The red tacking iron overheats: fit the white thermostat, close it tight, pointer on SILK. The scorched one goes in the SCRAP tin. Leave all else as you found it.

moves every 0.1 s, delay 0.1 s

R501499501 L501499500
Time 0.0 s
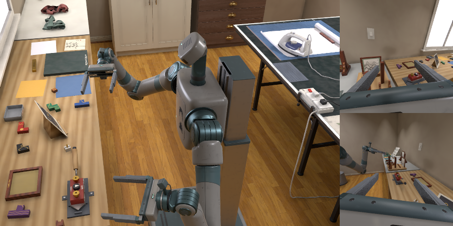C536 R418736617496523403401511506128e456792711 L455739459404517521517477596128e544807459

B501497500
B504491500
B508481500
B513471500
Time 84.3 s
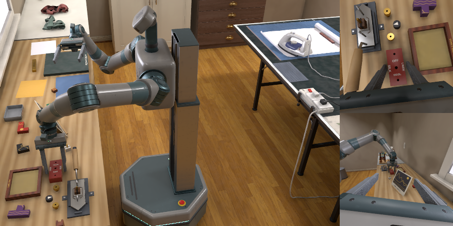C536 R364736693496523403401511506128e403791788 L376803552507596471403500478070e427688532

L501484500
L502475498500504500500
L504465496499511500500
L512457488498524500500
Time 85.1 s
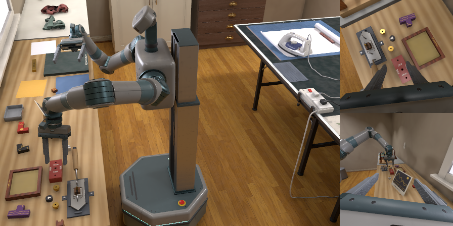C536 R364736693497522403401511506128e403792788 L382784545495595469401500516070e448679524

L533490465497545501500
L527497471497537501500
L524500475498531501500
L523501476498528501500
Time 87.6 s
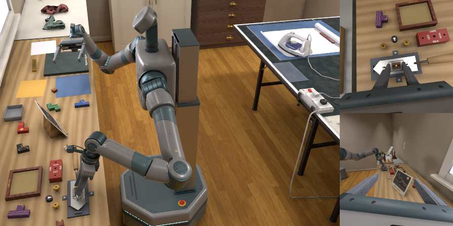C536 R364736693496523403401511506128e402791788 L408797518462592492477500597042e513761510

hold
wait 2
L501497501
L500494501
L500489500
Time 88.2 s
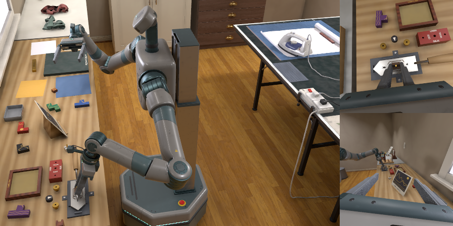C536 R364736693496523403401511506128e402792788 L408797518462592491477500597027e513761510

L497485500
L486484500
L474485501500501500500
L466487504500502500500
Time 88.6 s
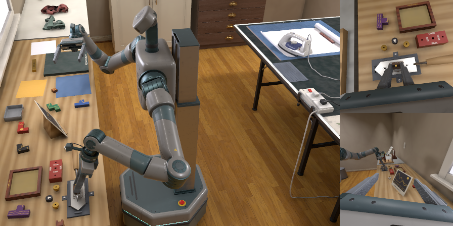C536 R364736693496523403401511506128e402792788 L407793518462592491477500597027e511758508

L465489506
L467491508500502501500e472402491
L467491511e465399499
L461491518501503501500e452408506
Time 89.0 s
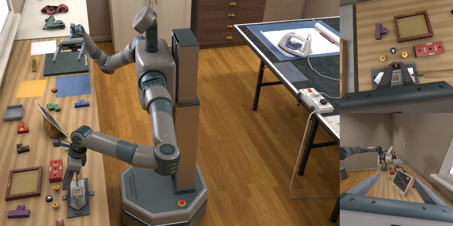C536 R364736693496523403401511506128e402791788 L395790519463592491479501598027e502731503

L457492523501503501500e443421512
L461494523501504501500e448444513
L472496520e461466511
L485497513e478484506
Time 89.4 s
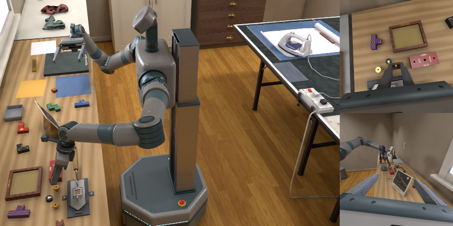C536 R364736693496523403401511506128e402792788 L382787524462592492482501598027e486703505

L494497507e489493503
Le495498501
hold
hold
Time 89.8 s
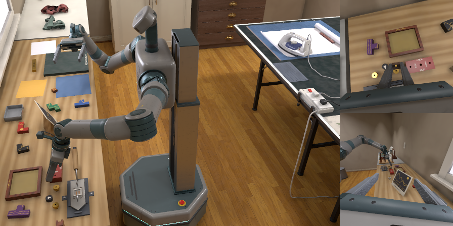C536 R364736693496523403401511506128e403791788 L377787527461592494483500599027e481699507

L506497498500501500500
L513493496500502501500
L524487492500505502500
L533482490499506502500
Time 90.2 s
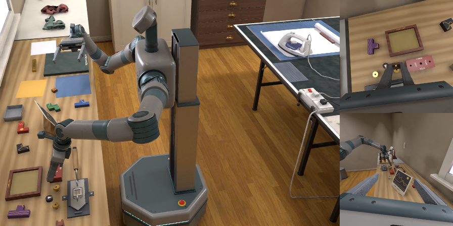C536 R364736693496523403401511506128e403791788 L380786526461592494485500599027e483701506

L536480489499507502500
L536481490499508502500
L531484492500507502500e529592499
L525488494500505502500
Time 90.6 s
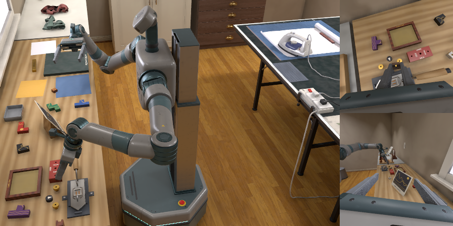C536 R365736693496523403401511506128e403791788 L391779523457590497493500600027e500722503

L518492495499503501500
L511495497499502500500
hold
hold
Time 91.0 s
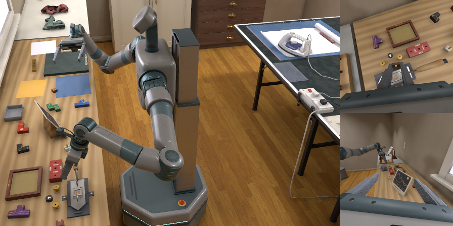C536 R364736693496523403401511506128e403791788 L396777521456590499498500600027e505743504

hold
hold
Le498504500
Le495512501
Le492520502
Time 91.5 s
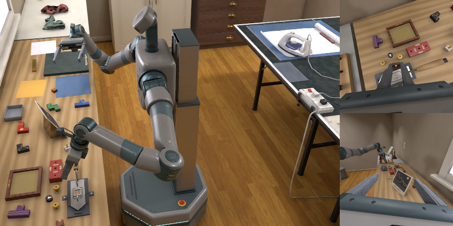C536 R364736693496523403401511506128e403791788 L397777521456590499498500600027e505744504

Le490524503
Le487527504
Le484531506
Le482532507
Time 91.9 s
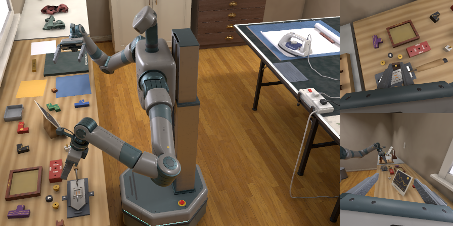C536 R364736693496523403401511506128e402791788 L397777521456590499498500600027e502752505

Le481532508
Le485523506
hold
hold
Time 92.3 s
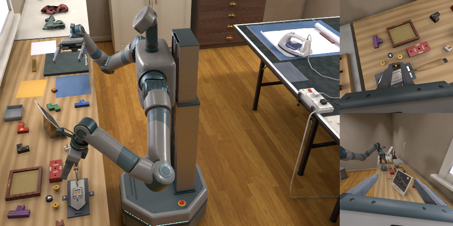C536 R364736693496523403401511506128e403791788 L397777521456590499498500600027e496762508

hold
hold
L494498506e498487496
L486498511e491479494
L477498518500501500500e481475493
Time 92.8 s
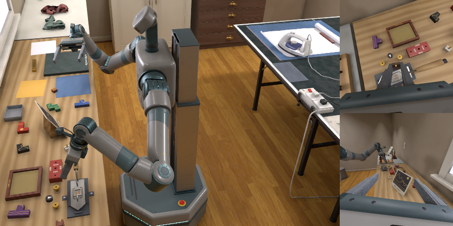C536 R364736693496523403401511506128e402791788 L396777522456590499498500600027e495763508

L471498523e472483495
L467498526
L461497531501502501500
L456497537500503500500
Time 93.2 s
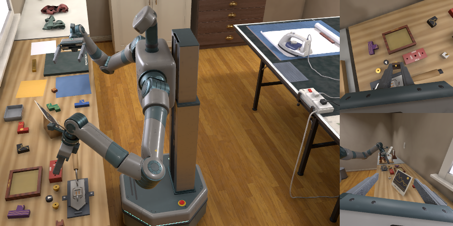C536 R364736693496523403401511506128e402791788 L386777529457590499498500600027e487756506

L451496544500503500500e426514518
L447496550499503500500e428499517
L447495553500503500500e433488517
L447495555500504500500e434489521
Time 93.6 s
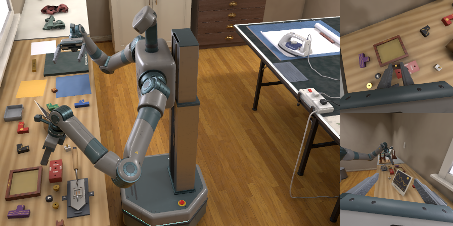C536 R364736693496523403401511506128e402791788 L368776543458591500502500600027e464761510

L448495557500504500500e436489524
L449497558500504501500e436492530
L451497559500504501500e438494534
L452497560500504500500
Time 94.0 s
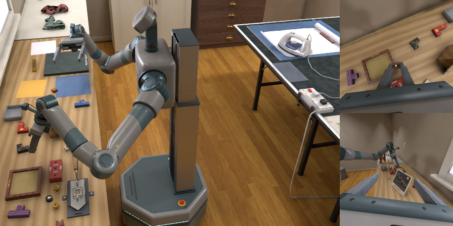C536 R364736693496523403401511506128e403791788 L350775562458591502506500600027e441757517

L453497560500504500500
L454498561500504500500
L456499562500504500500
L457499563500504500500
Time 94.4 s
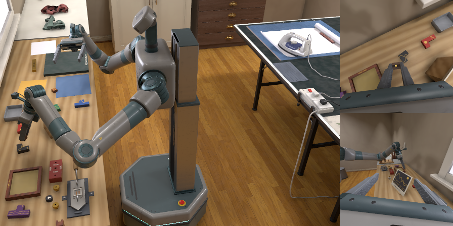C536 R364736693496523403401511506128e402791788 L333775582460591504511500599027e420756531

L458500564500504500500
L458501564500504501500
L459503564501504501500
L460504564501503501500
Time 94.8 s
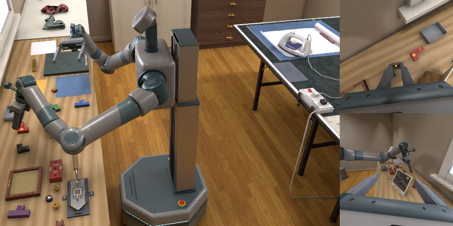C536 R364736693496523403401511506128e402791788 L318775603461592506515500599027e404753548

L462505565500503500500
L463506565500503500500
L464508566500504501500e474492566
L465511566500504501500e478493568
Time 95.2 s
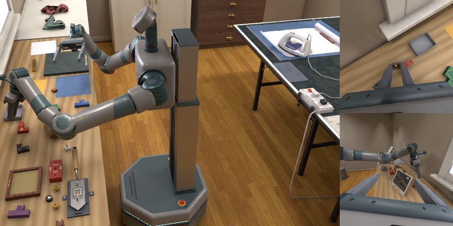C536 R364736693496523403401511506128e402791788 L304778625462592507519500598027e392750568

L467514566
L469517566500503501500
L472521564501503500500
L475524561501503501500
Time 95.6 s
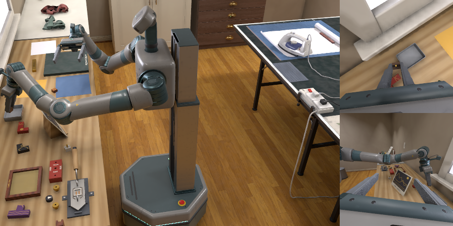C536 R364736693496523403401511506128e402791788 L292783647462592509523500597027e384746591

L480523550501502501500
L487520537
L493513521
L498507509
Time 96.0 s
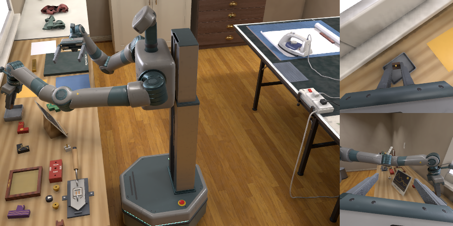C536 R364736693496523403401511506128e402791788 L285790664463592510525500597027e382743612

hold
hold
hold
hold
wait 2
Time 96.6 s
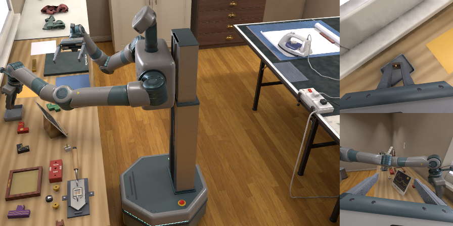C536 R364736693496522403401511506128e402791788 L284792665462592510525500597027e382743615

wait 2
L507502496
L512506494
L513514494
L509520495
L505520498
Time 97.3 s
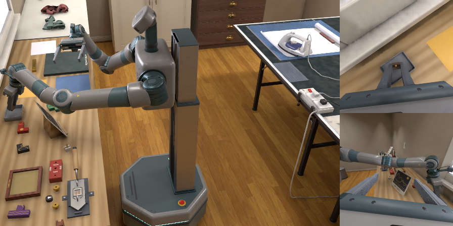C536 R364736693496523403401511506128e402791788 L286794664462592510525500597027e383747611

L503518499
L502512499
L502508499
hold
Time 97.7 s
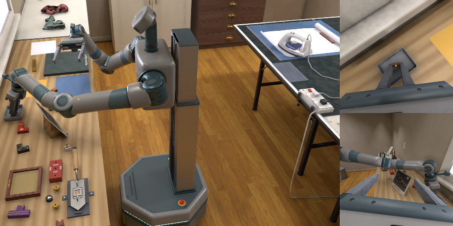C536 R364736693496522403401511506128e402791788 L287801664462592510525500597027e383751610

hold
hold
L502500499499500500511
hold
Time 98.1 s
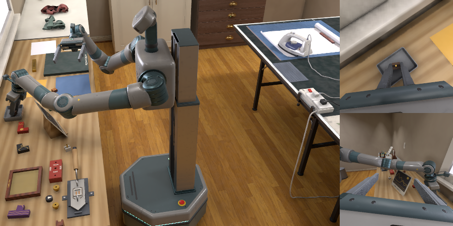C536 R364736693496523403401511506128e402791788 L287801664462592510525500597027e384751610

hold
hold
L501497500
L501494500
L501489500
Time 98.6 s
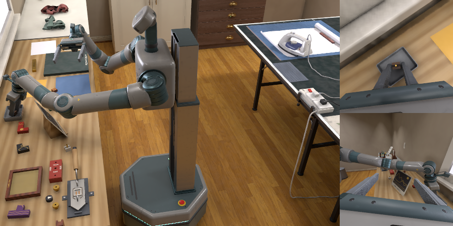C536 R364736693496523403401511506128e402791788 L287802664462592509525501597038e384751610

L501483499
L503473498501499500500
L505462496500497499500
L510450492500495499508e497479497
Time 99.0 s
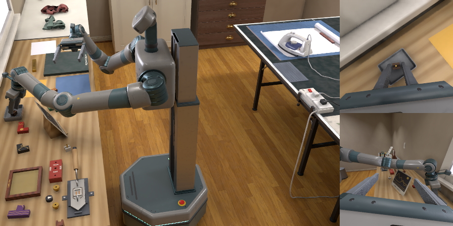C536 R364736693496522403401511506128e402791788 L287797664462592510525500597038e383749610

L518442485500492499500
L528439477500490499500
L537442470500488499500
L545448464500487498500
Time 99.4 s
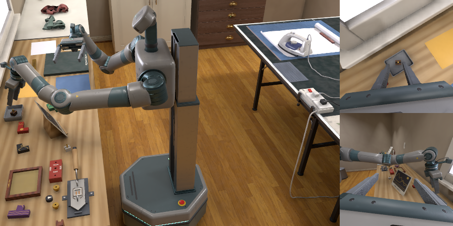C536 R364736693496522403401511506128e402791788 L292779660462592507517500598046e382742605

L550455459500486498500e503479451
L553462456500486497500e507467441
Re499500499 L556468454499485497500e511453435
L558474453500485497500e517446434
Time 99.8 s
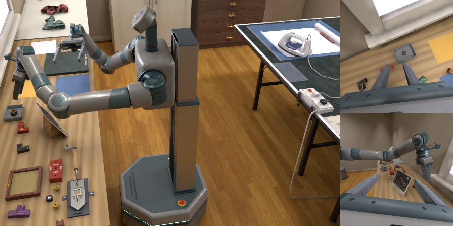C536 R364736693496522403401511506128e403791788 L308763648462593501502500600046e384736588

L560479452500485496500e523441436
L561483451500485496500e529439439
L562487450501484496500e532450443
L562491450501484496500e535459446
